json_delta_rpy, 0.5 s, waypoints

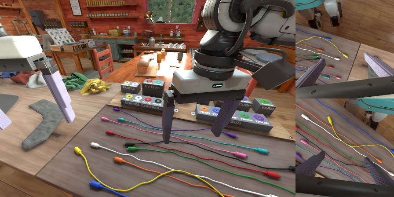R 338 -158 160, 0 0 -100, 0 100 0, 128. L 389 207 218, 0 0 -100, 0 100 0, 128. Base. Head -9 33. Camera 158 -14 401, 83 -13 -55, -15 -99 0

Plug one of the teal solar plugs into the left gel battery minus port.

{"right": {"position": {"x": -0.5, "y": 0.8, "z": -0.2}, "rotation": {"roll": 0.0, "pitch": -0.1, "yaw": 0.0}}, "left": {"position": {"x": -0.4, "y": 1.0, "z": 0.6}, "rotation": {"roll": 0.0, "pitch": -0.3, "yaw": 0.0}}, "base": {"forward": 12.7, "left": -1.6, "turn_left": -16.1}}
